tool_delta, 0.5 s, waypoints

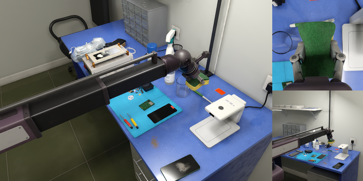R 247 611 753, 50 81 29, 50 0 -87, 41. Camera 791, -5 66 75, 100 8 0

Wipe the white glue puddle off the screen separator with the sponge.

R494482491500500500498
